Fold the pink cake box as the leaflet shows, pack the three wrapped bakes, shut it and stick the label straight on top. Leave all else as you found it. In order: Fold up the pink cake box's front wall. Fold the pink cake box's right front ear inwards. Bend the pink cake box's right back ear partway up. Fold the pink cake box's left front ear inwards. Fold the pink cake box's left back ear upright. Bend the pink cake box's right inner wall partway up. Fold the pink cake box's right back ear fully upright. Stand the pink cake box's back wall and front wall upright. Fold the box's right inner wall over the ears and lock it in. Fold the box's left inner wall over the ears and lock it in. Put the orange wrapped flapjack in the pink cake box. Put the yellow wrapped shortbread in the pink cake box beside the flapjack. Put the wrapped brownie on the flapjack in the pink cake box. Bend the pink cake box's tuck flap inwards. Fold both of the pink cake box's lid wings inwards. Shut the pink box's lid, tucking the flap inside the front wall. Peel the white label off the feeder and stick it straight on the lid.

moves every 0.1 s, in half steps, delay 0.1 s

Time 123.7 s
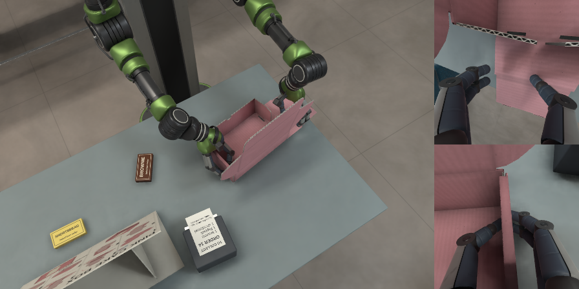C561 R497745358540576448422498437003t500490643i512510647m488510646e415673442 L557740406516595474439530573068t500550647i512464647m488464647e518668480

L591484577480498481500t500489499
L589504574480498483500t500492499
L580520565477498489500
L564532553475498503500
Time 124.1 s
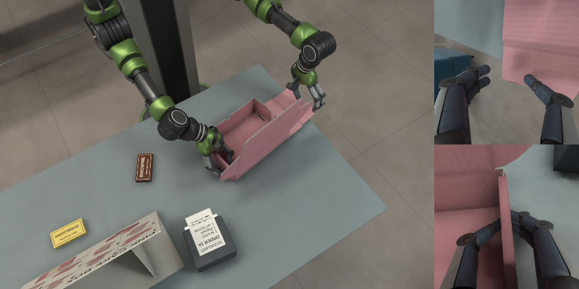C561 R497745358541575448422499437003t500490643i512510647m488510646e415673442 L572738418525590464442543568057t500538646i512464647m488464647e515671491

L547540539469498518500
L533544529463498533500
L522544519462498539500
L505532505471500533500
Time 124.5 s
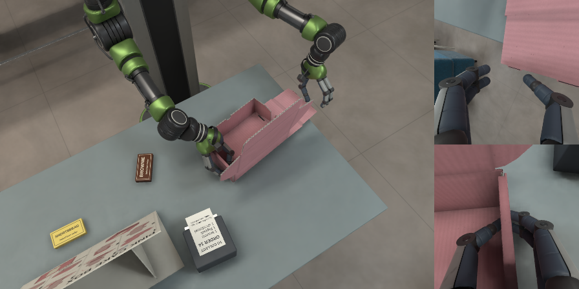C561 R497745358541575448422499437003t500490643i512510647m488510646e415672442 L579744424516585449436548560056t500537646i512464647m488464647e516671496

L493514491483500518500
L485494488
L489478490
L493468493
